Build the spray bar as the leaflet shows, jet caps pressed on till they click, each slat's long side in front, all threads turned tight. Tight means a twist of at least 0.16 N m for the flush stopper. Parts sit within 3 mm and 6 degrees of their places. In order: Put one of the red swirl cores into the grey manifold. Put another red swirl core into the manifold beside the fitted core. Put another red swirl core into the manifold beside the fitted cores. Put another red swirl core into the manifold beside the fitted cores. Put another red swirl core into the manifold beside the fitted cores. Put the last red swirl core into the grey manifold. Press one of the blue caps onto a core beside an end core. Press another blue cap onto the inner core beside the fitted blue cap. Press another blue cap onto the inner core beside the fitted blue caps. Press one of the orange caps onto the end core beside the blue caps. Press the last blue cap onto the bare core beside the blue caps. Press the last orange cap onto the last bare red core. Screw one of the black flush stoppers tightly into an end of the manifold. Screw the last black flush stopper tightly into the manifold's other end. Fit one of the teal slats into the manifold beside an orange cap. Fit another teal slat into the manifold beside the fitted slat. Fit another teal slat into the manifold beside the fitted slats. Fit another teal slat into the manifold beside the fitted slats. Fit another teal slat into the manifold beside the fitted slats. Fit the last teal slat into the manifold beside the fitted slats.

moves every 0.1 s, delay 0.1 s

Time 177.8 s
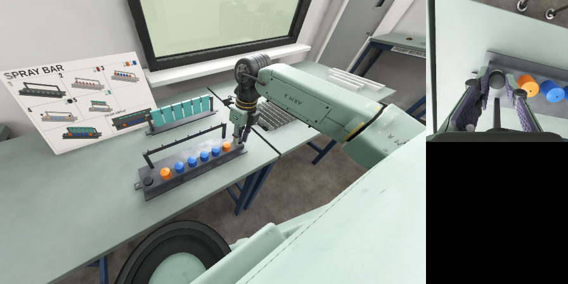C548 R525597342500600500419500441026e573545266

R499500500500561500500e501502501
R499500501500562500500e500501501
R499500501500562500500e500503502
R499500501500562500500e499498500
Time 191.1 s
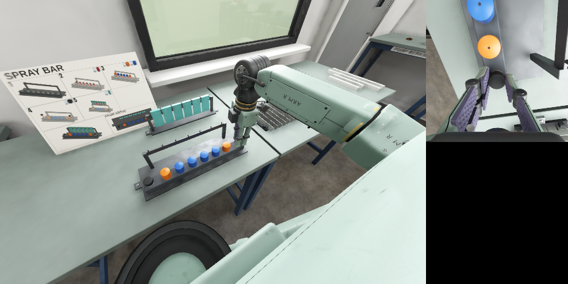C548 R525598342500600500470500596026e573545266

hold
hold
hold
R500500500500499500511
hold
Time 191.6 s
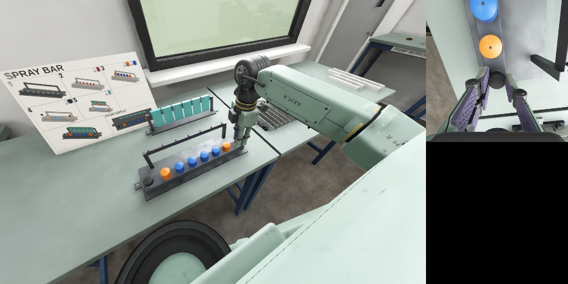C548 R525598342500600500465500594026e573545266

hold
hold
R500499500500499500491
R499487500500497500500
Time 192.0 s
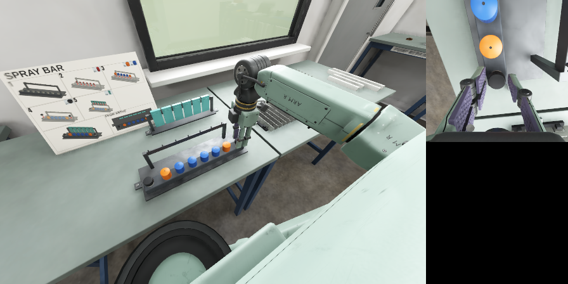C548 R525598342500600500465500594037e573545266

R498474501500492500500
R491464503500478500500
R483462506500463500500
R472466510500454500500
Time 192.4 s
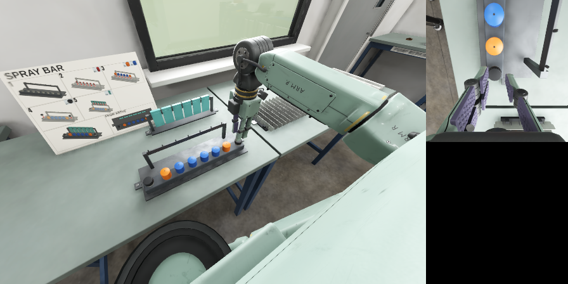C548 R523587343500600500446500584028e572543268

R464475513500451499500
R458485515500451499500
R456491516500452500500
R456496516500453500500
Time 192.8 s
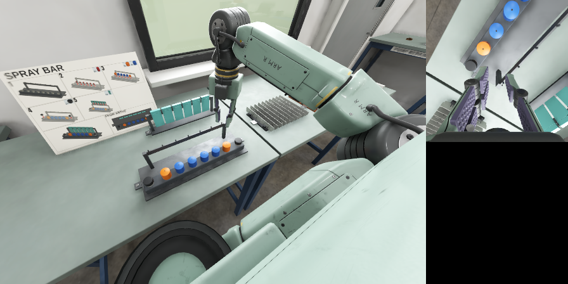C548 R508578349500600500404500530028e566543282

R456499516500453500500
R454501516500452500500e473499536
R455501516500452500500e471497533
R455501516500452501500e469502534
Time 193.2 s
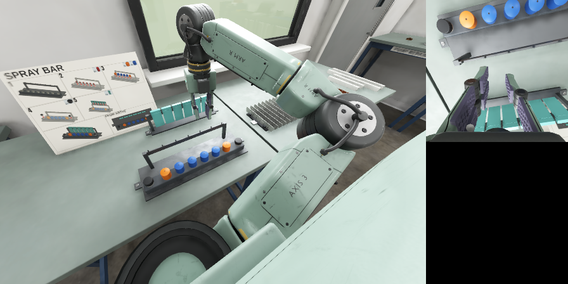C548 R489577355500600500407500464028e556545299

R455502516500452501500e468510535
R454502517501452501500e466501529
R454501516501452500500e464495524
R455500516501452500500e462498524
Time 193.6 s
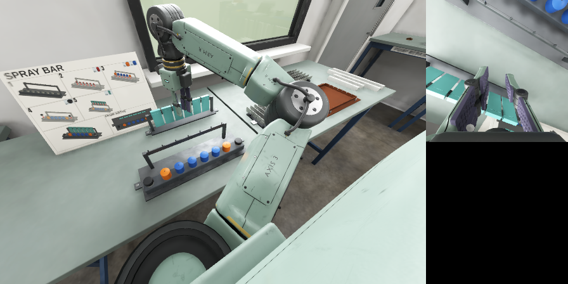C548 R470578362500600499451500413028e543546313

R456501516500452500500
R455501517500451501500
R455502516501453501500
R461501513501462501500e464496512
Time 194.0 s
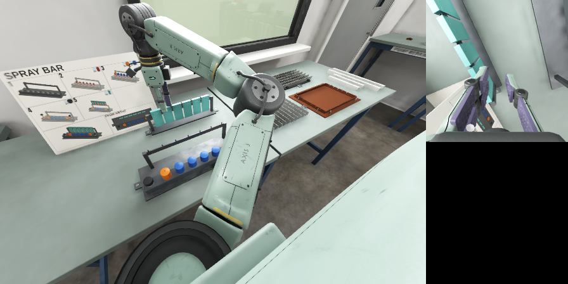C548 R452578369500600499517499402028e526547323

R468501510501472500500e470490506
R482500506501486500500e484493502
hold
R500500501
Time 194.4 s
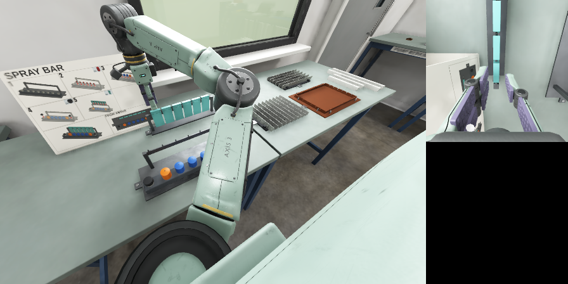C548 R441578373500600500549500413028e514545327

hold
R500500500
R500506500
R501513500
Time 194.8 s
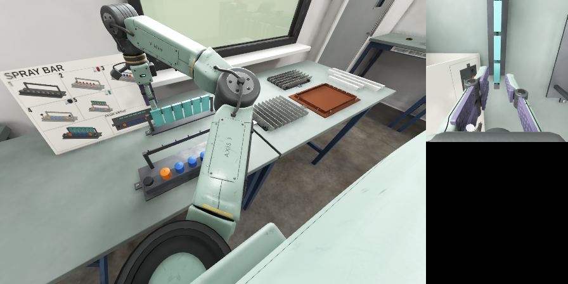C548 R441579373500600500549500413028e514545327

R501517501
R501515501
R500512500
R500510500
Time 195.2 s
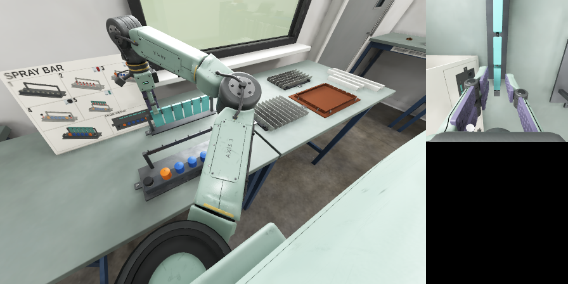C548 R441585373500600500549500413028e515548328

R500506500
hold
hold
R500500500500500500472
R500500500
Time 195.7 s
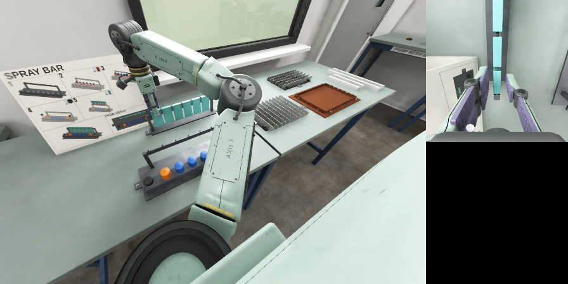C548 R441587373500600500549500413028e516549328

hold
hold
hold
hold
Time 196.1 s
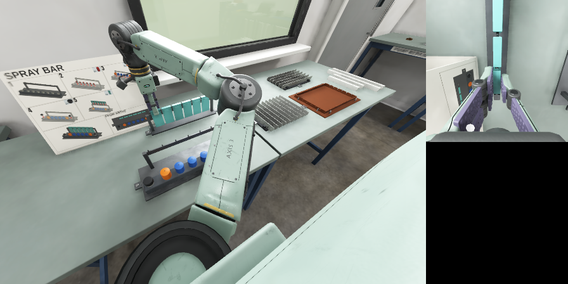C548 R441587373500600500549500413011e516549328

hold
hold
hold
hold
R501487498
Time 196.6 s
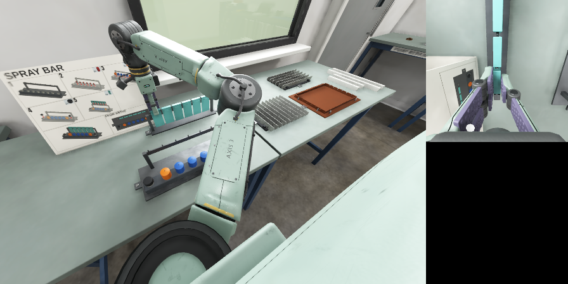C548 R441587373500600500549500413011e516549328

R503473495
R508463485
R513462475
R513468465
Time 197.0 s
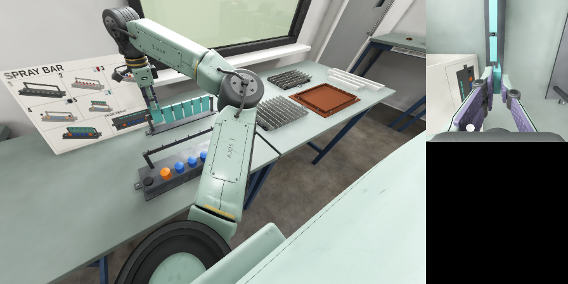C548 R443576369500600500549500413011e518543325

R511474457
R508482452
R506486449
R505488448
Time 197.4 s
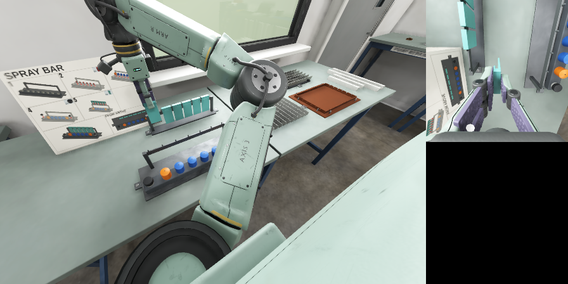C548 R447566351500600501549501413011e526537319

R507490448
R513493448
R518501452
R515518466
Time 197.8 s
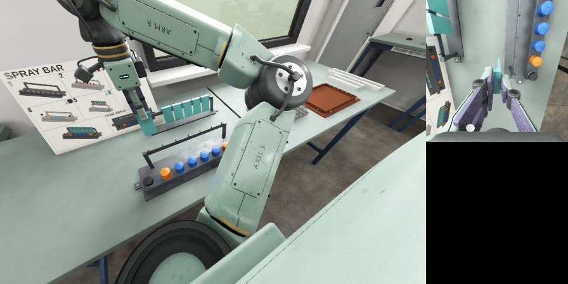C548 R451562330500600501549501413011e535535313

R509535482
R503541494
R500535499e508514502
R500520500
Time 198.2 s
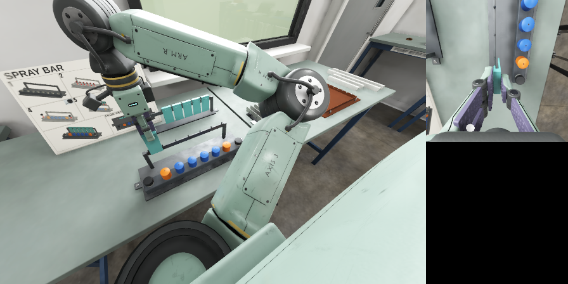C548 R454574323500600500549500413011e540540313

hold
hold
hold
R499502502
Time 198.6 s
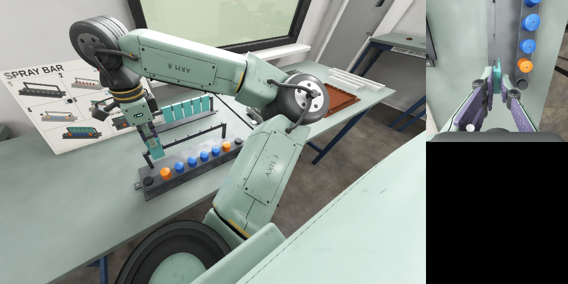C548 R454579323500600500549500413011e541542313

R498505504
R497507504
R498508503
R499510501
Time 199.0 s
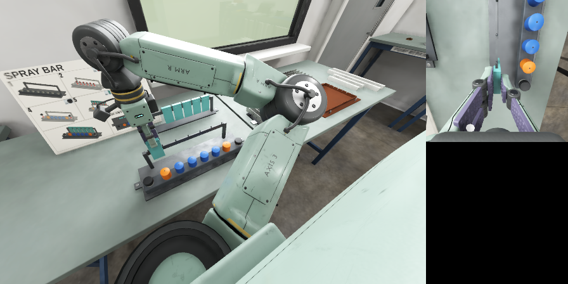C548 R454581324500600500549500413011e540543314

R500512500
R500512500
R500510500500500500513
R500506500
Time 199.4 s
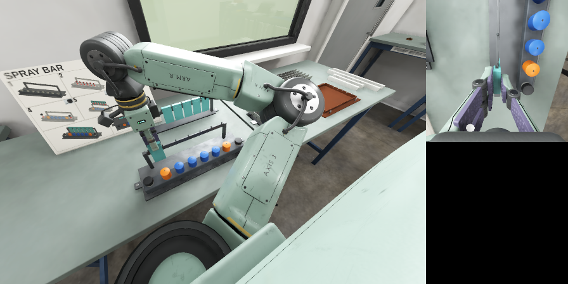C548 R454585324500600500549500413011e541545314

hold
hold
hold
hold
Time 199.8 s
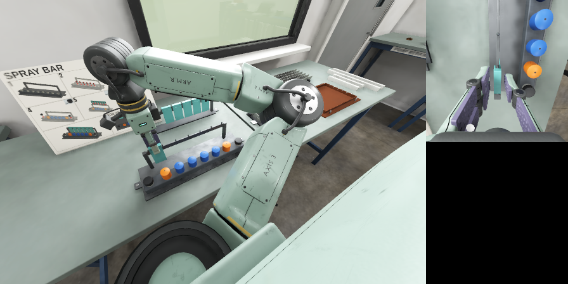C548 R454586324500600500549500413024e541545314

hold
hold
hold
hold
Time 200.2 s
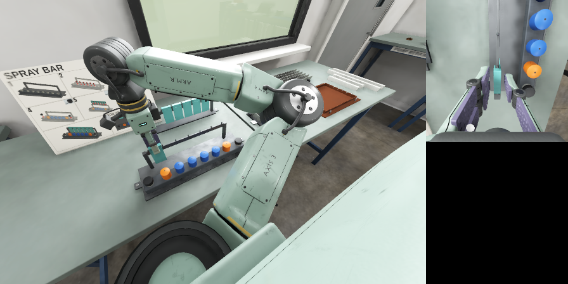C548 R454586324500600500549500413024e541545314

hold
hold
R500488500
R500475502500500500504
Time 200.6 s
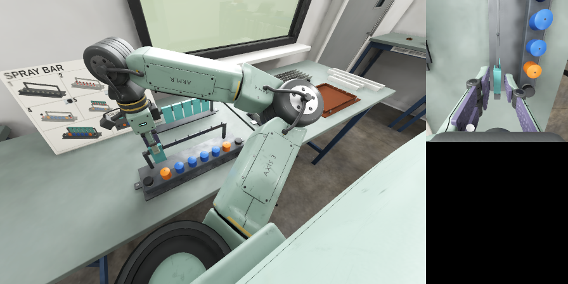C548 R454586324500600500549500413024e541545314

R500464510
R501462520
R502472534
R502483546
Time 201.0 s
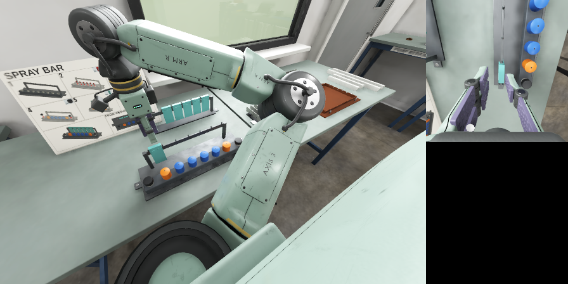C548 R454574328500600500549500413028e538541314

R502494551
R501498553
R500501553
R498502554
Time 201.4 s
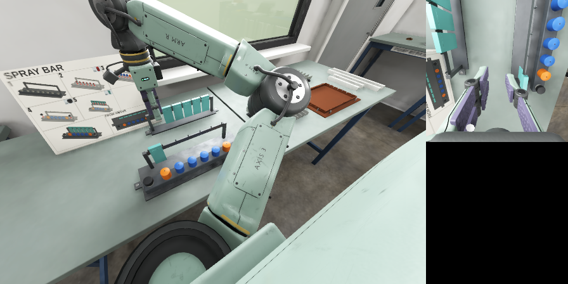C548 R455569348500600499549499413028e533541317

R494503554
R492506551
R492519543
R493532533
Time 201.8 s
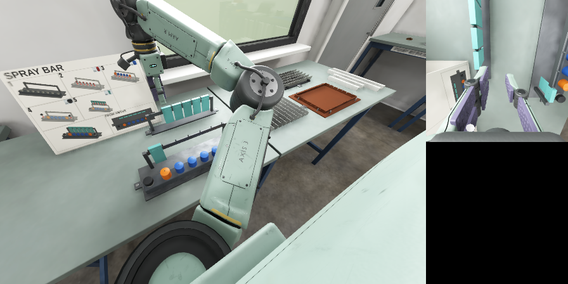C548 R453569369500600499549499413028e522543323

R495538519
R498536508
R500525501
R500513500
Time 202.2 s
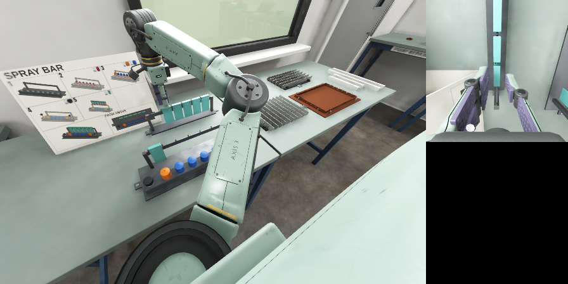C548 R451584379500600500549499413028e520550327

R500505500
hold
hold
R500500500500500501472
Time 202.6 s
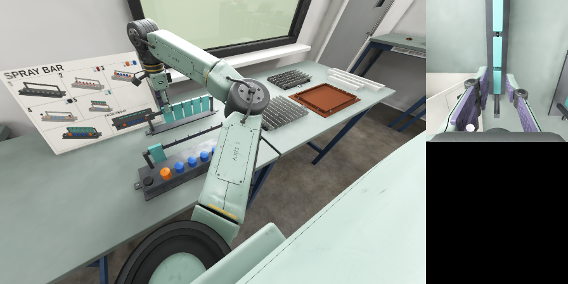C548 R451587379500600500549500413028e521551327

hold
R500500500500500500500
hold
hold
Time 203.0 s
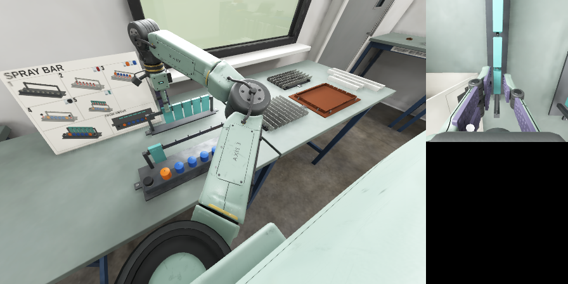C548 R451587379500600500549500413015e521551327

hold
hold
hold
hold
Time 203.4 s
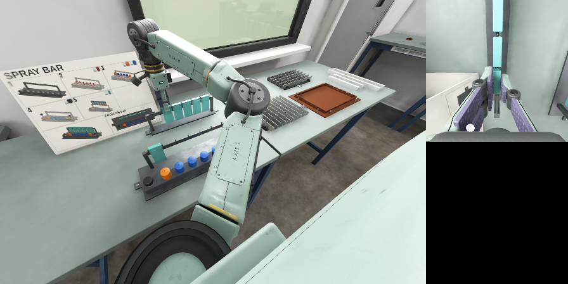C548 R451587379500600500549500413011e521551327

hold
R501487498
R503473495
R508464485
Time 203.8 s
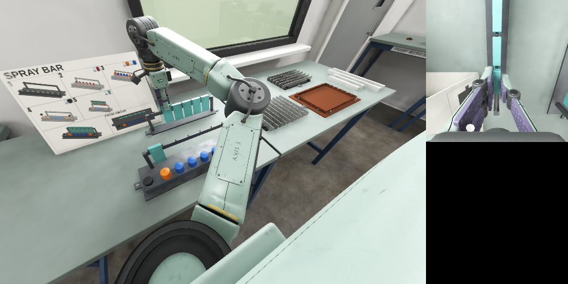C548 R452582378500600500549500413011e521548326

R513462475
R514467464
R511475457
R508482452
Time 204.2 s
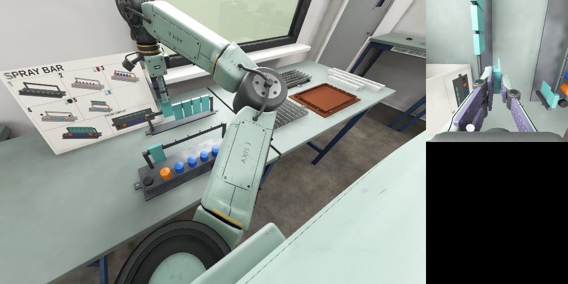C548 R456569367500600501549501413011e525543322

R506485448
R505488447
R507490448
R513494450
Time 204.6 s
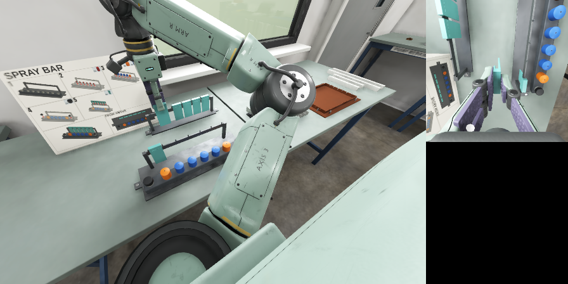C548 R458563346500600501549501413011e534539315

R518501453e526499481
R515519467e524508486
R509535482
R503540494
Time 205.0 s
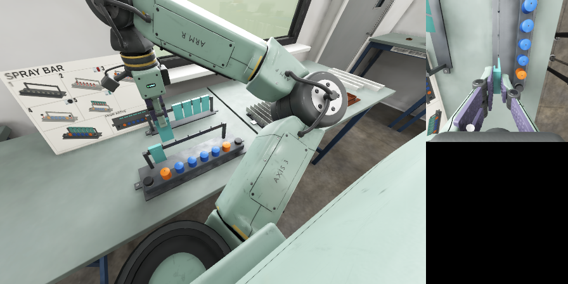C548 R464569329500600501549501413011e546541308

R500534499
R500520500
R500507500
hold
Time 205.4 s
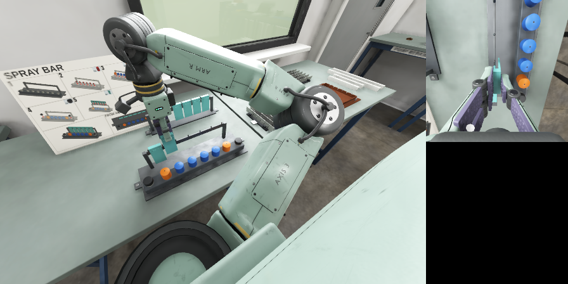C548 R464578329500600500549500413011e548546309

hold
R499502502
R498505504
R498508504
R498509502
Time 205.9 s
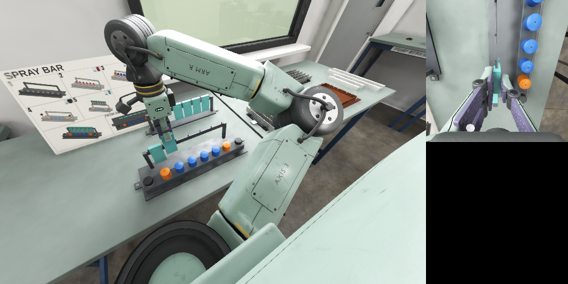C548 R464579330500600500549500413011e548546309

R499510500
R500511500
R500512501
R500510500500500500513
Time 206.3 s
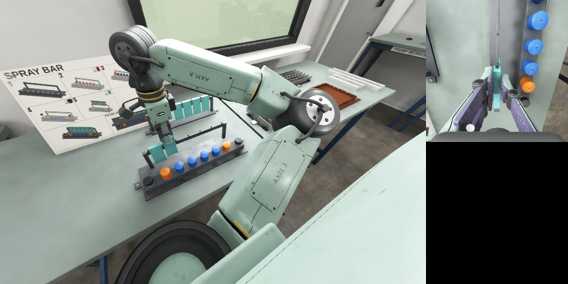C548 R464584330500600500549500413011e548548310

R500506500
hold
hold
R500500500
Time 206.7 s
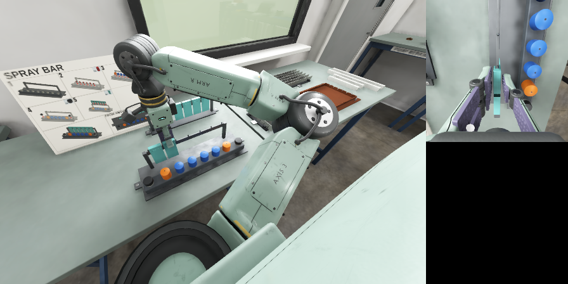C548 R464586330500600500549500413024e548550310

hold
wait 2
R500488500
R500474501500500500504
R500462505
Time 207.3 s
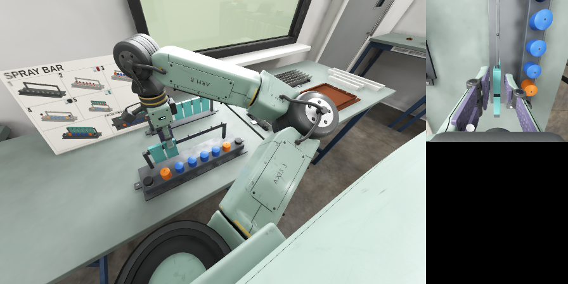C548 R464585330500600500549500413024e548549310

R499460512
R498472528
R497488543
R497500552
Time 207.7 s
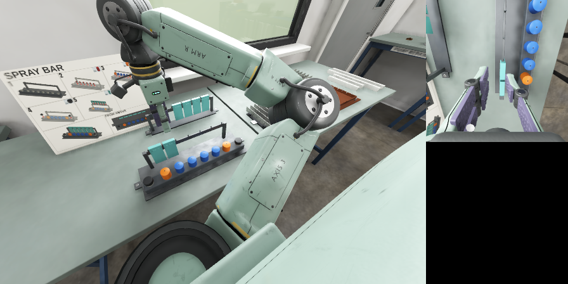C548 R463570336500600500549500413028e544543311

R498504554
R498505554
R497505553
R497505553
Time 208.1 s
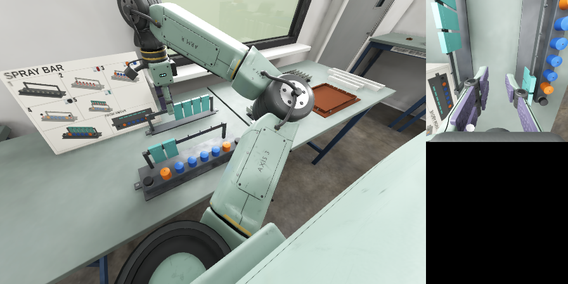C548 R462571360500600499549499413028e533545319

R497506554
R497515549
R498525540
R499532524
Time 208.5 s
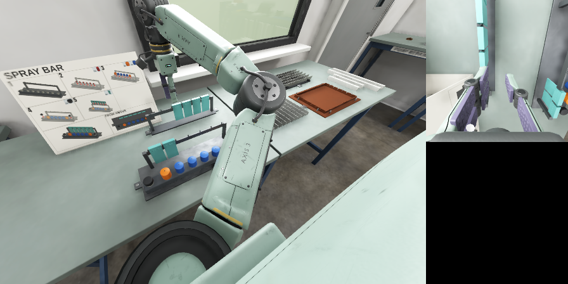C548 R461575380500600499549499413028e523547325

R499532510e505508501
R500525502e508500497
R501514500e506495496
R500505500
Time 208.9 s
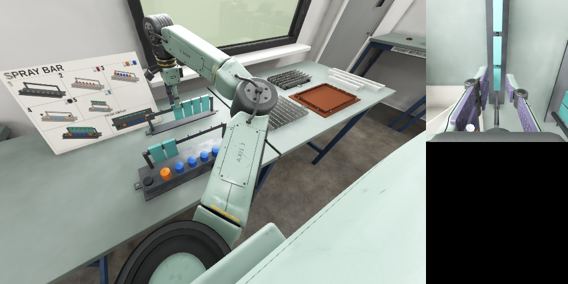C548 R461586384500600500549500413028e525549325

hold
hold
R500500500500500500472
hold
hold
